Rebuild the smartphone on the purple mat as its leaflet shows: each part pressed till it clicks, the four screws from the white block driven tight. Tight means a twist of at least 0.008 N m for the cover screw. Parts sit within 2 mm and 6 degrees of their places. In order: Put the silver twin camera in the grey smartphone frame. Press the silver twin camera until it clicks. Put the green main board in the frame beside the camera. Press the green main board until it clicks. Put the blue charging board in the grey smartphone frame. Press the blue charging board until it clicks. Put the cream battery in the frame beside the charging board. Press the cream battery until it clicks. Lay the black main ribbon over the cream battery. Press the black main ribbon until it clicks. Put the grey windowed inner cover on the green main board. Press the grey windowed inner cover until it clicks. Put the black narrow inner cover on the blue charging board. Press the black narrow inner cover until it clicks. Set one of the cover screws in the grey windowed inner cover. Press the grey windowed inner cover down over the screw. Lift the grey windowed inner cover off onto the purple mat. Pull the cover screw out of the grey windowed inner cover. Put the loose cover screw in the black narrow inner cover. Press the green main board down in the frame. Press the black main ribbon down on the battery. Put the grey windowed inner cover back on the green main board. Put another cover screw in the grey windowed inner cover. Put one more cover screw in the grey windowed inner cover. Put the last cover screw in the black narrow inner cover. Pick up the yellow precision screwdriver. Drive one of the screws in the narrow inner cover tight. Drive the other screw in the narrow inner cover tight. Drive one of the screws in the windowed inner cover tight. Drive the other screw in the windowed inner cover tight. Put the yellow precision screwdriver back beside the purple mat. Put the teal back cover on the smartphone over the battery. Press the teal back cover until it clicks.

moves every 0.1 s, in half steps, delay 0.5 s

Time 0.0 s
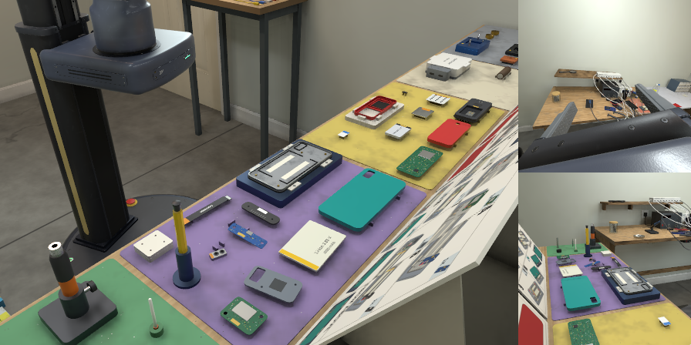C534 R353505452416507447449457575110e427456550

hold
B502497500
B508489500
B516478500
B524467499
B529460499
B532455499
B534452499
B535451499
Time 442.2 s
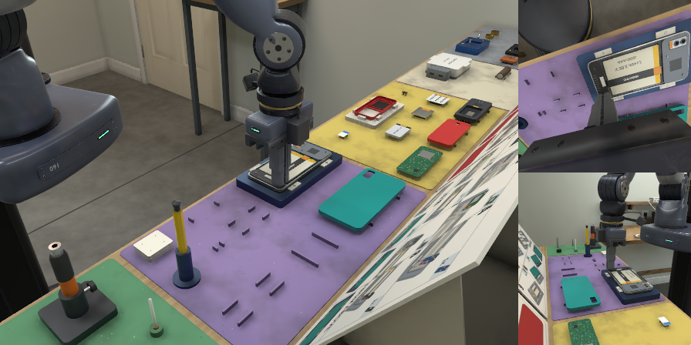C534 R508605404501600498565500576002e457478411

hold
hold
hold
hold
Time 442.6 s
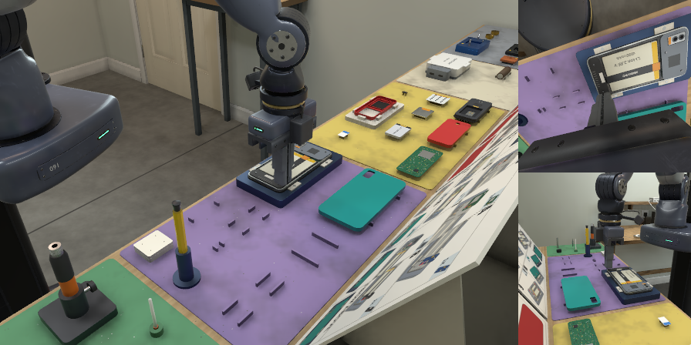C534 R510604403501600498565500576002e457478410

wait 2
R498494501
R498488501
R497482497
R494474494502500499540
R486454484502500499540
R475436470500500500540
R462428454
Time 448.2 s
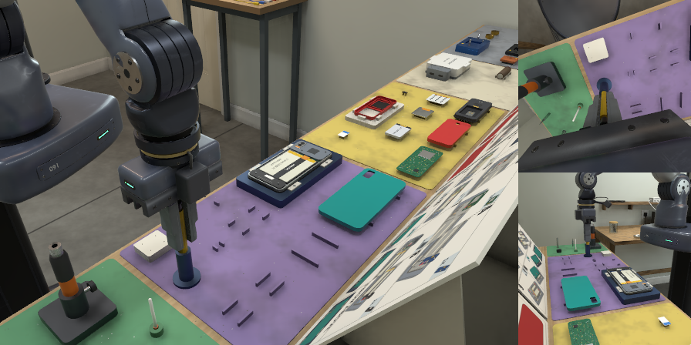C534 R476596358500600500565500576011e436469387

R498458501
R498456501
R501460502
R505474509501498502500
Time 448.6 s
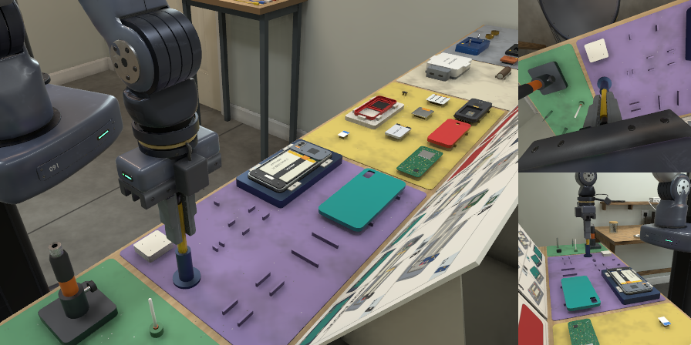C534 R476592358500600500565500576011e434467388

R511490520500496500500
R525500538500494500500
R538502557500490500500
R549506572502488499500
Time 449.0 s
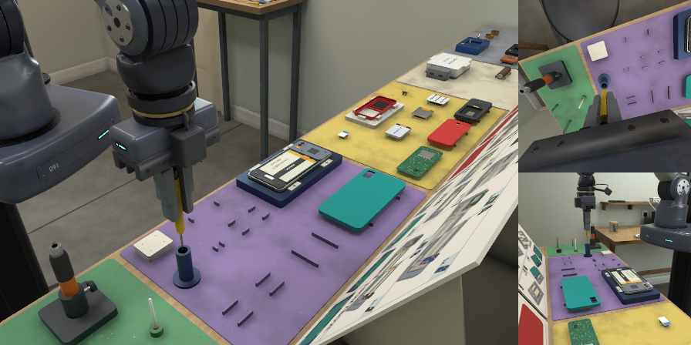C534 R476583358500600500565500576011e430464392

R554510581502488499500
R558512586500486500500
R558512586499486498500
R557514584501486497500
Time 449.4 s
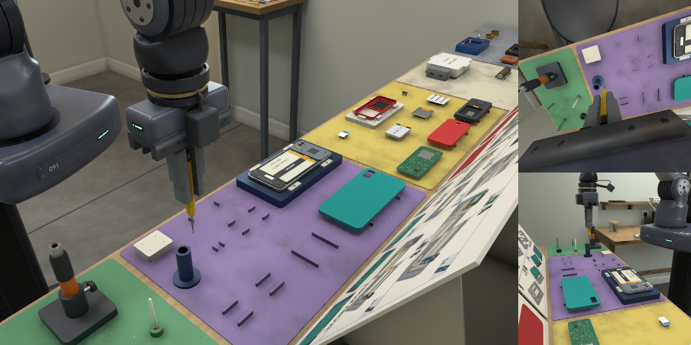C534 R480581364500600500562500579011e429462395

R557516582502486499500
R550518576502488499500
R542516564502490499500
R527512544502492499500
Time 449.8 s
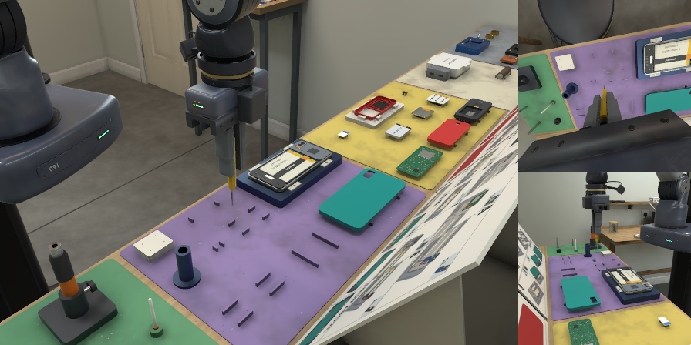C534 R493584382499600499554501584011e436464402

R514508525
R506502511
hold
hold
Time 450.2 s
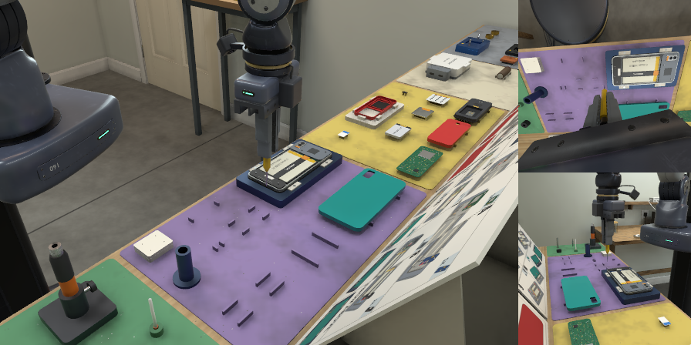C534 R504587400500600500545500589011e445468409

hold
hold
hold
hold
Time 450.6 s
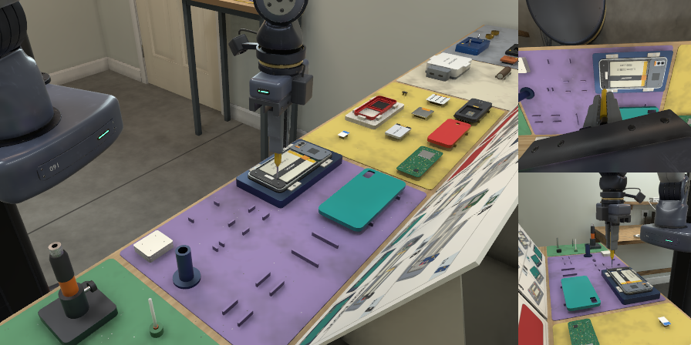C534 R508589405500600500543500590011e449470412

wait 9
R497500499500456500500
R497500499499412498500
R497498499499398498500
R497498499500396500500
R497498499498398501500
R498498501500398500500
R498498501500396500500
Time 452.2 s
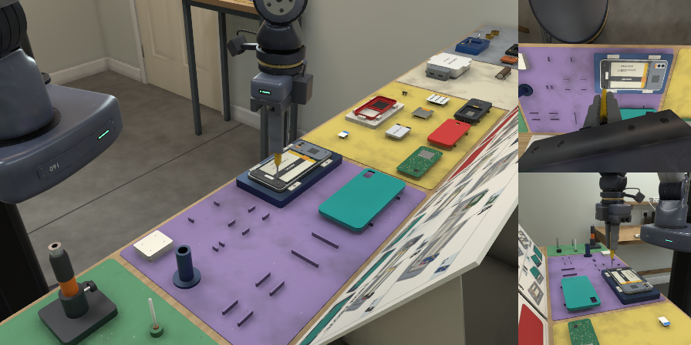C534 R508589405499600500530500595011e449470412

R497500499500398500500
R497500499500398500500
R497498499500398500500
R498498501500396500500
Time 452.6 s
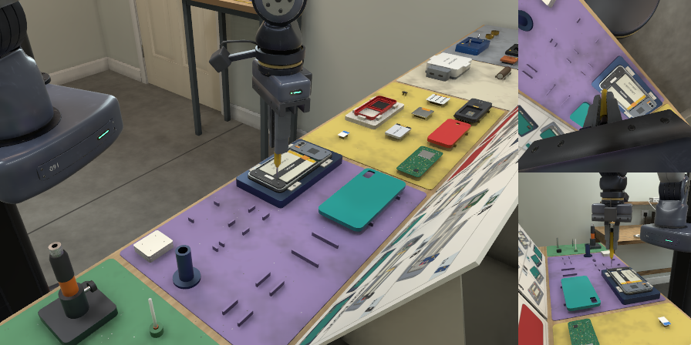C534 R507589405500600500455500589011e448470412

R498498501500396500500
R497498499500396500500
R497498499500398500500
R497498499500398500500
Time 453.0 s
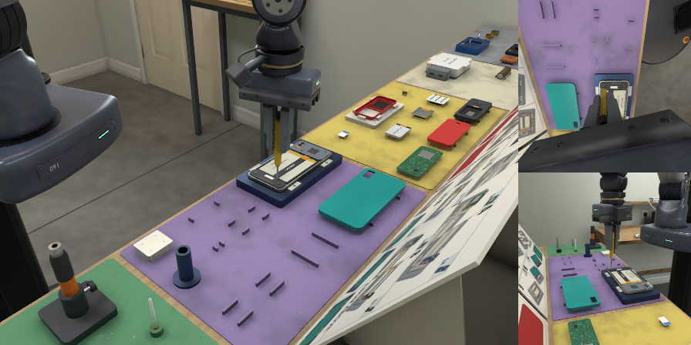C534 R507589405500600500405500532011e448470412

R497500499500406500500
R497500499500440500500
R498498501500480500500
hold
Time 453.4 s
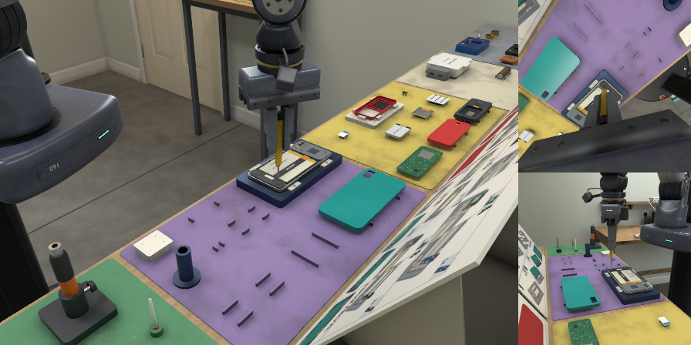C534 R507589405500600500411500455011e448470412

R499498498
hold
hold
hold
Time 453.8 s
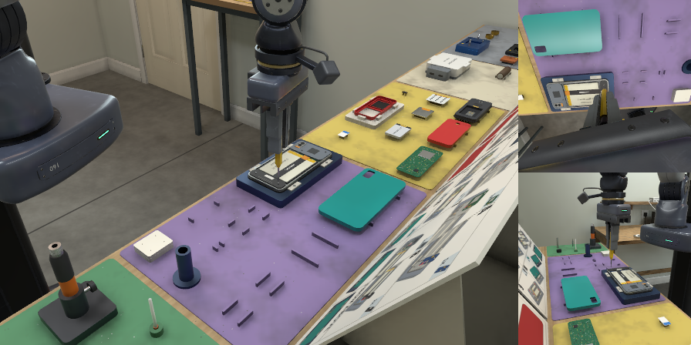C534 R507589405500600500456500410011e448470412

hold
hold
hold
hold
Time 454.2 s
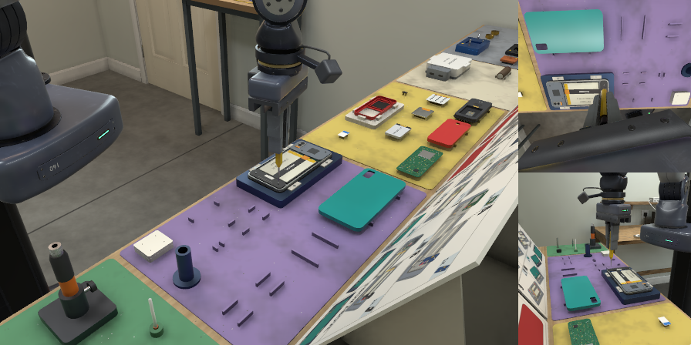C534 R507589405500600500457500410011e449470412

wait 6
R496500501
R496502501
R498502501
hold
hold
hold
R497502499
hold
R498502501
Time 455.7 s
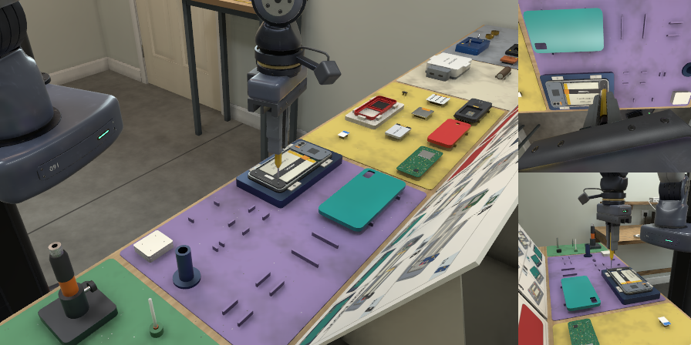C534 R507590405500600500457500410011e449470412

R498500501
hold
hold
hold
R497500499
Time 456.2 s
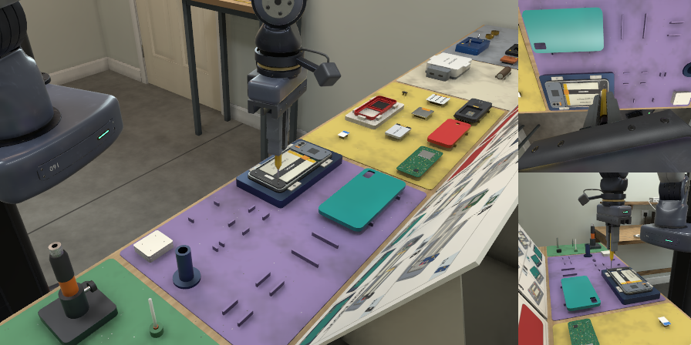C534 R507590405500600500457500410011e449471412

hold
hold
R500500500499548498500
R500500500499596498500
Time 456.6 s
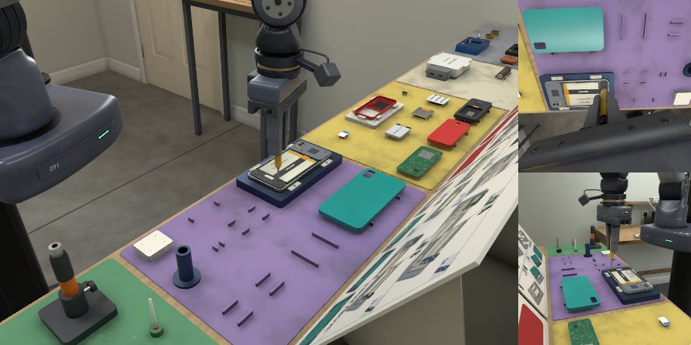C534 R507590405500600500457500410011e449471412

R500502500500612500500
R500500500502616499500
R500500500500614500500
R500500500500614500500
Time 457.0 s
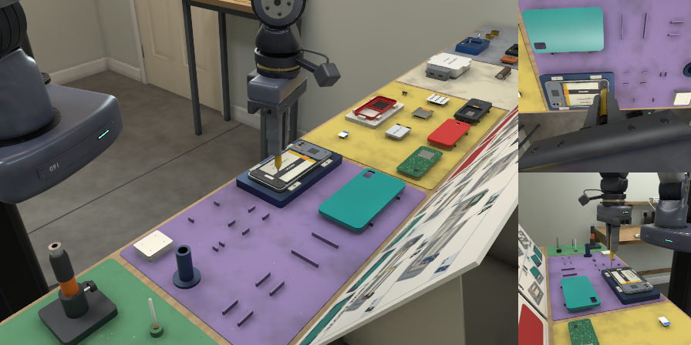C534 R507590405500600500457500410011e449471412

R499500498500616500500
R499500498500614500500
R499500498500614500500
R499500498500614500500
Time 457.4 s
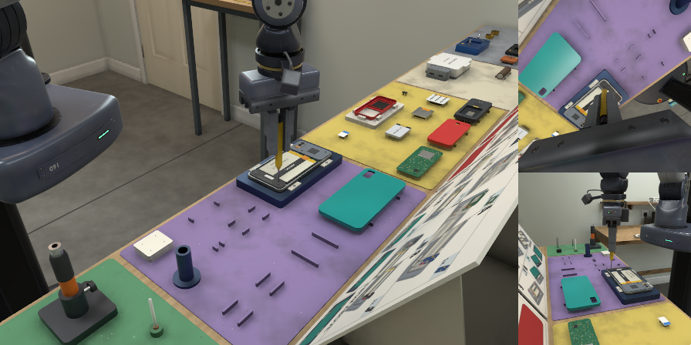C534 R508590405500600500405500468011e449471412

R499500496500614500500
R499500496500614500500
R499500496500616500500
R497500497499616498500
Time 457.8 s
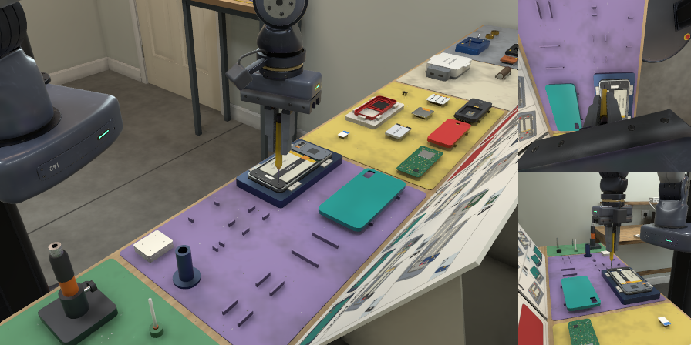C534 R508590405500600500415500553011e449471412

R497500497499616498500
R497500499500616500500
R497500499500614500500
R497500499500614500500
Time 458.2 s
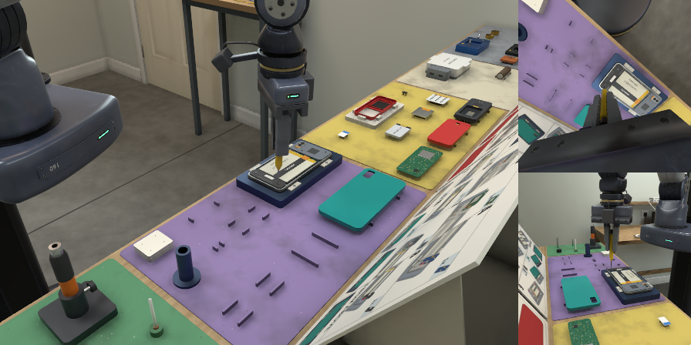C534 R508590405499600500486500599011e450471412

R496500499499614498500
R496500499499614498500
R496500499500616500500
R496500499500616500500
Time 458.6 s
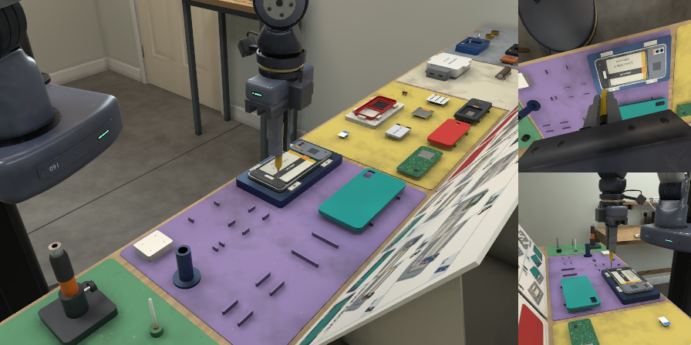C534 R508590404500600500568500574011e450471412

R496500501500616500500
R498500501500616500500
R498500501500616500500
R498500501499608498500
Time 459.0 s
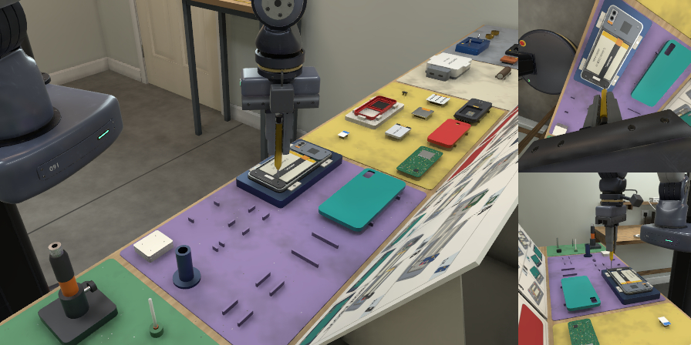C534 R507590404500600500600500496011e449471412

R498500501499566498500
hold
hold
R498500501500500500500
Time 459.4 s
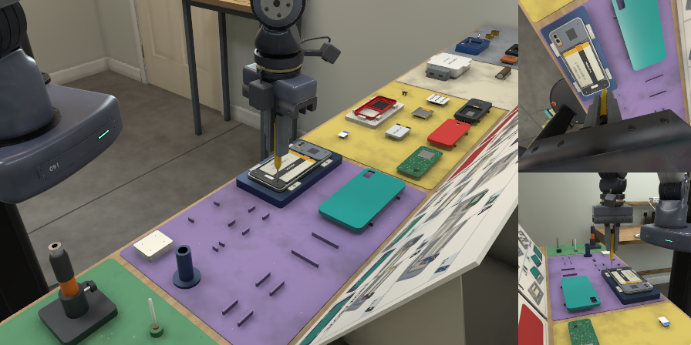C534 R507590405500600500560501420011e449471412

hold
hold
R497498499
R497496499500492500500
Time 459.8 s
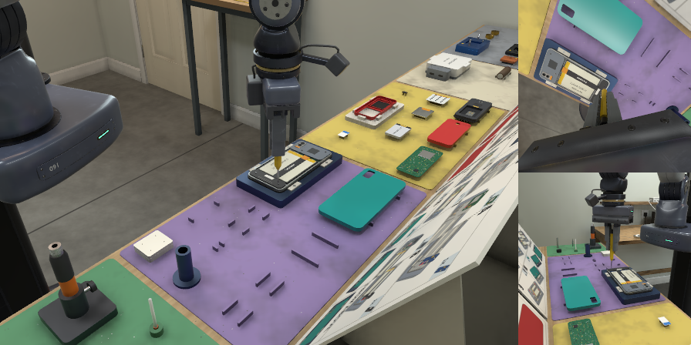C534 R507590405500600500512500401011e449470412

R499496498500452500500
R499496498500408500500
R499498498500388500500
R499498498500384500500
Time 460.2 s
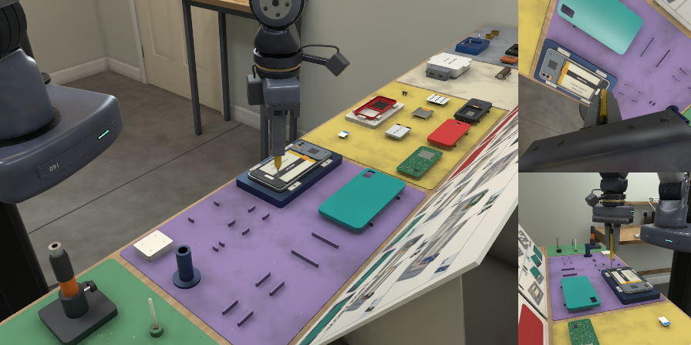C534 R507590405500600500512500401011e449470412

R499500498500386500500
R499500498500386500500
R501498497500384500500
R499498498500386500500
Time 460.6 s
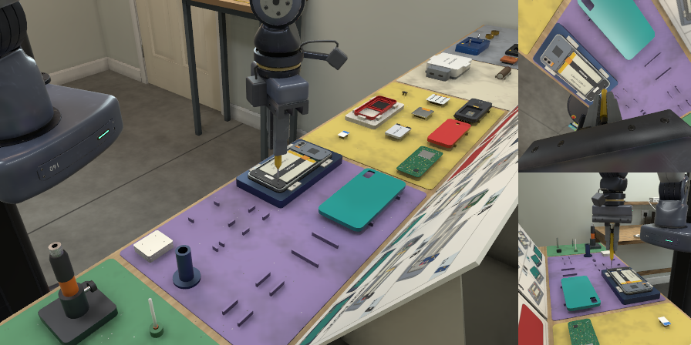C534 R507590405500600500546500411011e449470412

R500498500500384500500
R500498500500384500500
R500500500500384500500
R500500500500384500500
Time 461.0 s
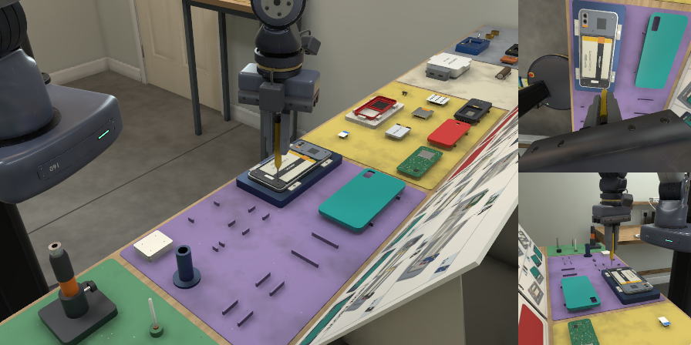C534 R507590404500600500598500480011e449471412

R501498502500388500500
R499498503500386500500
R498498501500384500500
R498498501500384500500
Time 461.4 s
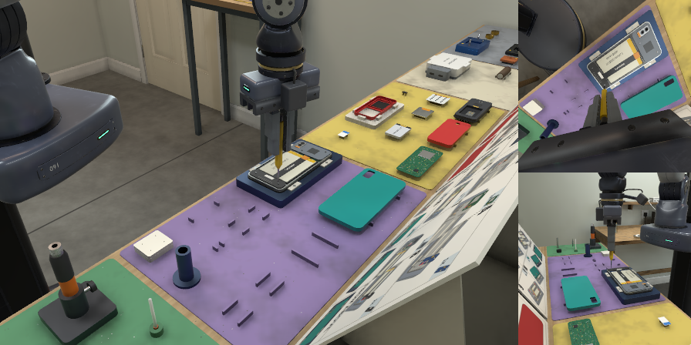C534 R508590404500600500578500562011e449471412

R498498501500386500500
R496498501500386500500
R496498501500384500500
R496498501500384500500
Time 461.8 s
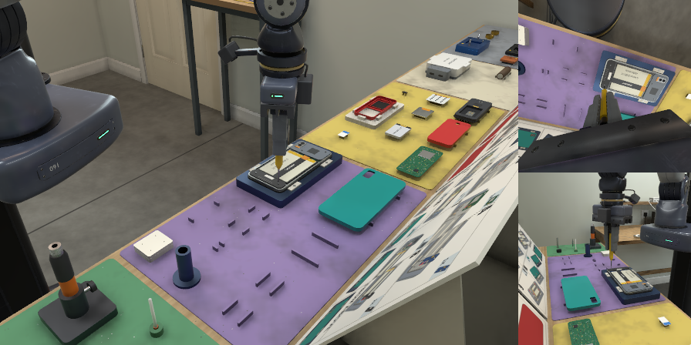C534 R508590405500600500502500600011e449471412

R496500501500386500500
R496500499499384498500
R497498499499384498500
R497498499500386500500
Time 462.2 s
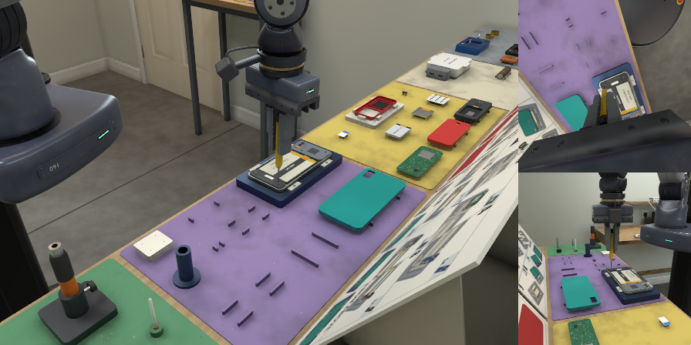C534 R508590405500600500424500565011e449471412

R496498499500384500500
R495498497500392500500
R497498497500436500500
R497500499500478500500
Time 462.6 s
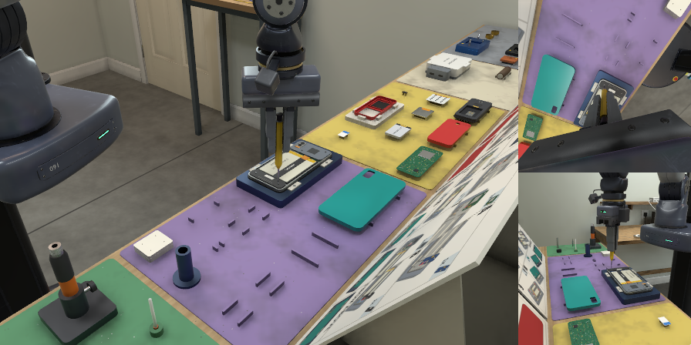C534 R508590405500600500402500482011e449471412

hold
hold
R498500501500500500500
R498502501
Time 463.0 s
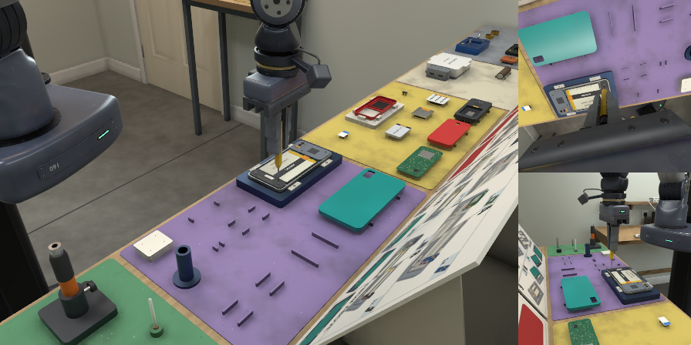C534 R507590405500600500448500414011e449470412

R499502498
hold
hold
hold
